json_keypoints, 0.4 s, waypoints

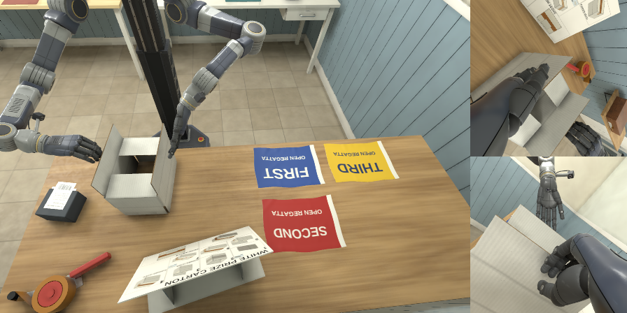R 594 -93 1063, 0 50 -87, 0 87 50, 11, tips 15 34 124, 21 59 125, 4 60 126, -12 60 121, -28 62 109. L 571 129 1151, 26 -96 -6, -51 -19 84, 30, tips 56 -104 74, 27 -143 97, 4 -153 102, -17 -145 98, -40 -124 84. Base. Camera 1059 351 1745, -54 6 -84, 6 100 3
{"right": {"points": [593.8, -153.0, 1167.2, 594.2, -106.2, 1055.7, 594.2, -79.8, 1070.9], "thumb": [15.1, 34.1, 124.1], "index": [20.8, 59.4, 125.1], "middle": [4.1, 59.8, 125.6], "ring": [-12.0, 60.3, 121.5], "little": [-27.5, 62.3, 109.1]}, "left": {"points": [539.0, 244.5, 1158.6, 558.1, 124.2, 1172.0, 583.3, 133.8, 1130.2], "thumb": [55.6, -103.7, 73.8], "index": [26.5, -143.4, 97.2], "middle": [4.3, -153.3, 101.7], "ring": [-17.5, -144.6, 97.6], "little": [-40.1, -124.2, 83.9]}, "base": [0.0, 0.0, 0.000]}

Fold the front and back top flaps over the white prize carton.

{"right": {"points": [593.9, -137.2, 1161.3, 594.1, -93.7, 1048.4, 594.1, -66.7, 1063.0], "thumb": [14.9, 34.0, 125.0], "index": [20.9, 60.0, 125.6], "middle": [4.2, 60.0, 125.7], "ring": [-12.0, 60.2, 121.5], "little": [-27.6, 62.2, 109.1]}, "left": {"points": [539.9, 214.7, 1159.1, 559.0, 94.3, 1172.7, 583.9, 104.0, 1130.1], "thumb": [55.6, -103.7, 73.7], "index": [26.5, -143.0, 97.1], "middle": [4.3, -154.1, 101.0], "ring": [-17.4, -144.3, 97.7], "little": [-40.3, -123.8, 83.9]}, "base": [0.1, 0.0, 0.000]}
